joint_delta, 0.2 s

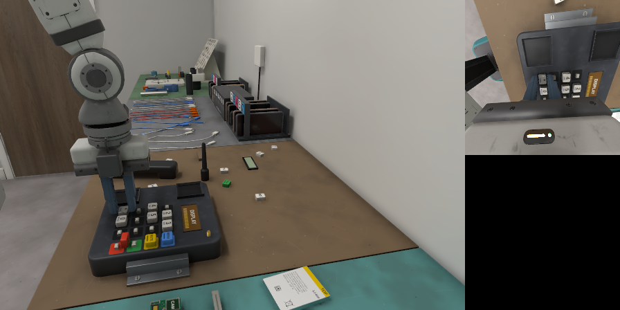R joints 5 21 142 1 17 -83, 383 -29 54, 1 1 -100, 97 -23 0, 19. Torso joints 488. Base. Camera 370 -506 339, 39 83 -40, 90 -43 0

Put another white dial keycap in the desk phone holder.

R500501500500500500511 B500500500
